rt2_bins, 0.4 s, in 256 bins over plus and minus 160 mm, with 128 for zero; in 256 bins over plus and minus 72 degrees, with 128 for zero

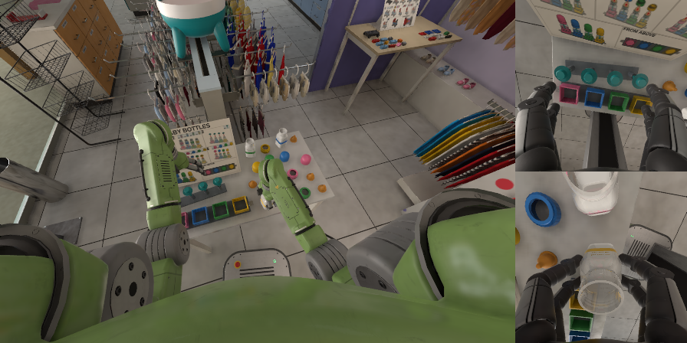R 382 -76 93, 0 0 -100, -93 -37 0, 49, tips 19 -32 146, 18 32 146, -18 32 146, -18 -32 146. L 458 264 215, 0 0 -100, 36 -93 0, 126, tips 18 74 147, 18 -74 147, -18 -74 147, -18 74 147. Base. Camera 99 -5 841, 50 -4 -87, -8 -100 0

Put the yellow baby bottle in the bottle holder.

0 129 187 158 128 128 118 187 128 128 128 128 128 128 128 128 128 128 128 128 128 128 128 128 128 128 0 128 128 128 128 128 128 128 128 128 128 128 128 128 128 128
